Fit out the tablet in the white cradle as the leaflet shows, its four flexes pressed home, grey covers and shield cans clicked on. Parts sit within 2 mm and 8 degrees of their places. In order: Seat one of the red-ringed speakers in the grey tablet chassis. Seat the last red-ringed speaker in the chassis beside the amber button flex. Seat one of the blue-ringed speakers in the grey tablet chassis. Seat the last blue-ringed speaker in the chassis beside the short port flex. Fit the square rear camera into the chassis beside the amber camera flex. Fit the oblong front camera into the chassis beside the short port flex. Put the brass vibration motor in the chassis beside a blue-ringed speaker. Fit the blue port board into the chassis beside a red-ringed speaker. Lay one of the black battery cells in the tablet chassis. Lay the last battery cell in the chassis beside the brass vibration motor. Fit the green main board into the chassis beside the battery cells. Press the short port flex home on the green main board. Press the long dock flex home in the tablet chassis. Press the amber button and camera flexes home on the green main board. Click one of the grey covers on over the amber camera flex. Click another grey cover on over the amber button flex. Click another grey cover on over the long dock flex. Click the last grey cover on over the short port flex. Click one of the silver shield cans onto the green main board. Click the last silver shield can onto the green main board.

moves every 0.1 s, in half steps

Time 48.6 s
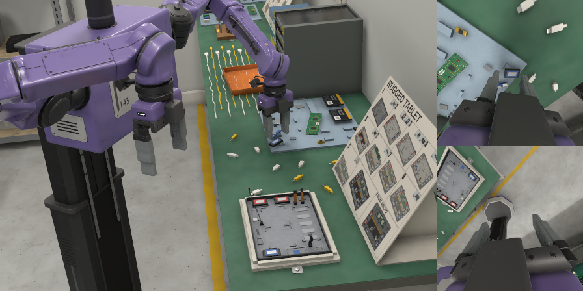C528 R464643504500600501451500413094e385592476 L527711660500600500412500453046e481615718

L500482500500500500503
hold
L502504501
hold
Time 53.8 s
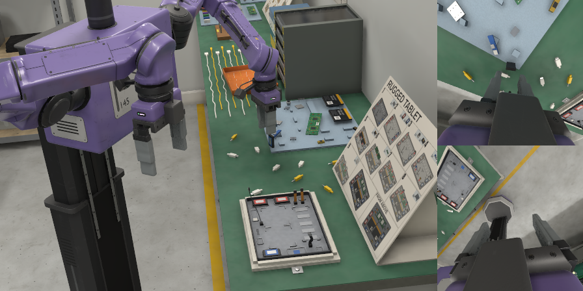C528 R464642504500600501451501413094e385592476 L519706656500600500542500409037e477614719

hold
L500500500500498500500
hold
hold
hold
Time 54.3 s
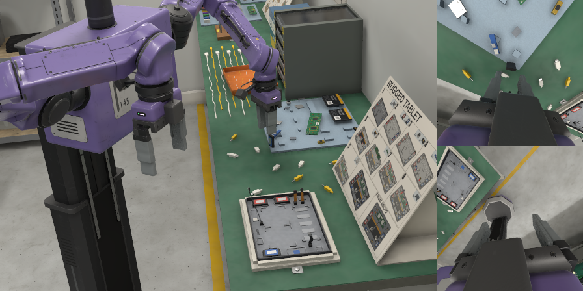C528 R464642504500600501451501413094e385592476 L519706656500600500545500410037e478614719

L500518500500498500493
L501534498
L501542498
L500536500
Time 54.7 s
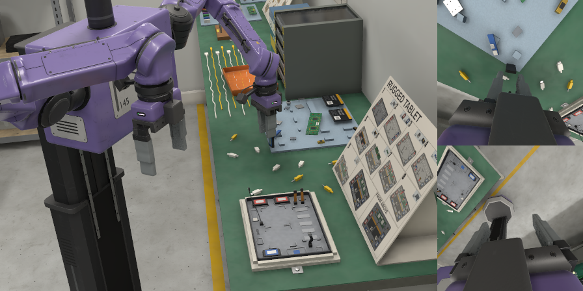C528 R464642504500600501451501413094e385592476 L520710656500600500545500411030e480615718

hold
L500510500
hold
hold
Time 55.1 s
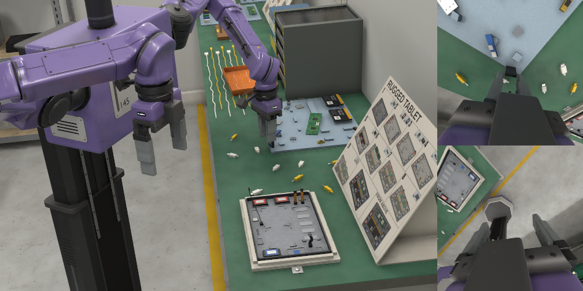C528 R464642504500600501451501413094e385592476 L520713656500600500545500411030e481616718

hold
L500500500500500500491
hold
hold
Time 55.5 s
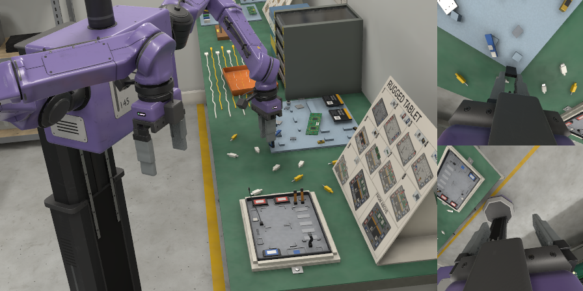C528 R464642504500600501451501413094e385592476 L520713656500600500545500411023e482616718

hold
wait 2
L504484502500500504500
L508470501498504510500
L523470503496508524500
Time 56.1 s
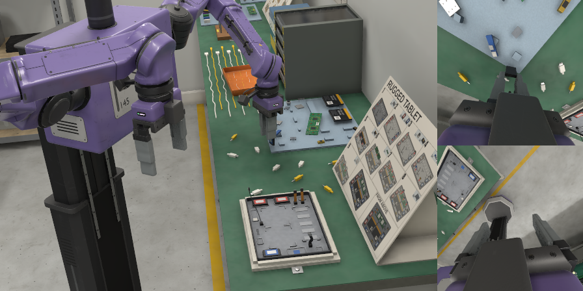C528 R464642504500600501451501413094e385592476 L520711656497600499544501410023e481615718

L536480502494514539500
L548490500490518550500
L550496499488520556500
L552498500486522555500
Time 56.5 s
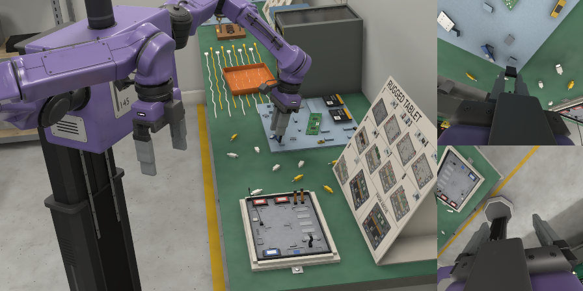C528 R464642504500600500451501413094e385592476 L527709657470595496534507406023e490619714

L550500499483520556500
L550500499481520555500
L550500499479518554500
L550502499479516554500
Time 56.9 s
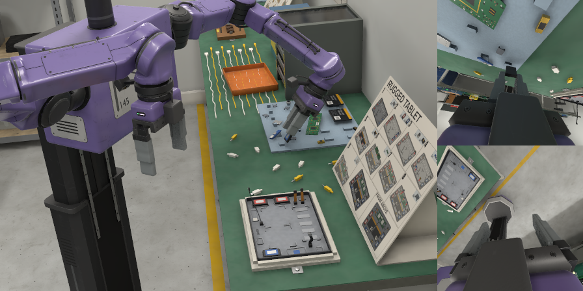C528 R464642504500600500451501413094e385592476 L536709657441580492521505402023e504626705

L548506500479516550500
L537518500484512539500
L524528499490508524500
L515528500
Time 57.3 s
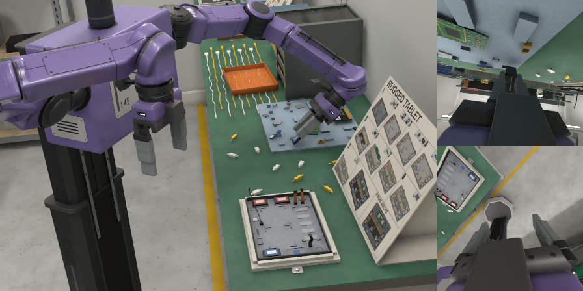C528 R464643504500600500451501413094e385592476 L542712657425565489514500401023e516633693

L513522501
L512518503
L512516503500500500500
L509518504
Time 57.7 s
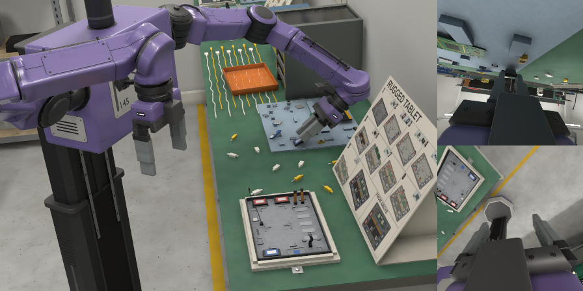C528 R464642504500600501451501413094e385592476 L544715657424564489514500401023e518636689

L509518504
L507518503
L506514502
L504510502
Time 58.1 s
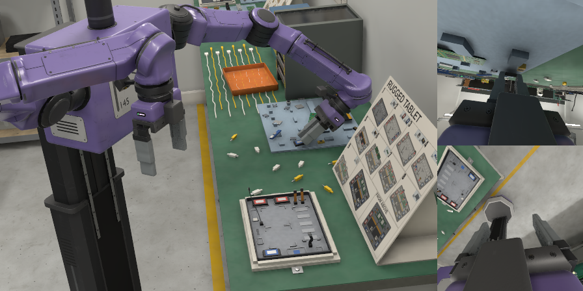C528 R464643504500600501451501413094e385592476 L545717658424564489514500401024e519637686

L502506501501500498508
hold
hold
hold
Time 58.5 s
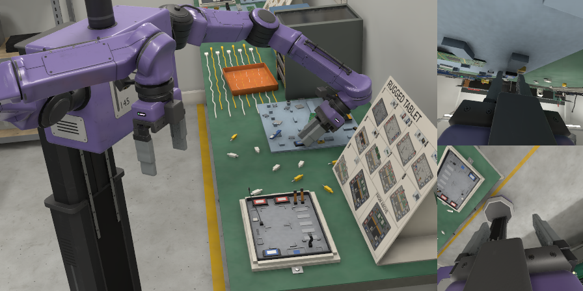C528 R464643504500600501451500413094e385592476 L545718658424564489514500401032e519638686

hold
hold
L516486503501498503500
L533472503
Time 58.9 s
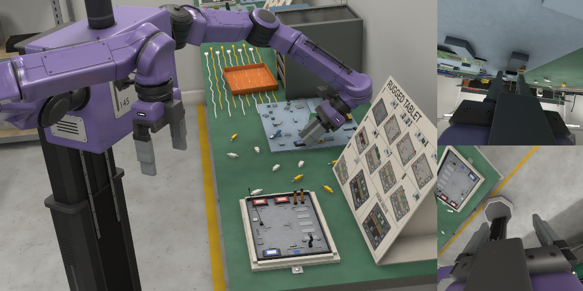C528 R464642504500600500451501413094e385592476 L546717658424564489515500401032e519638686

L548458505495504496500
L550454506487514486500
L531462504468536467500e480478542
L508474501454558450500
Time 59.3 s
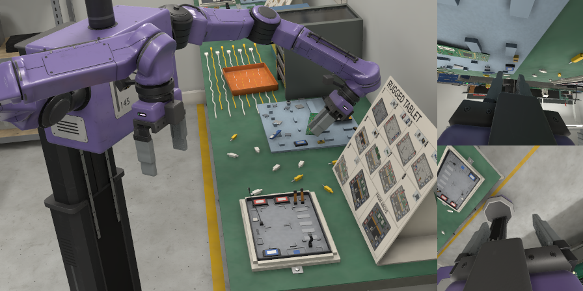C528 R464643504500600501451501413094e385592476 L553711659430570490503489401032e520635685

L489484500446576438500
L481488499445586434516
L477494497452592434500
L476496494460598435500
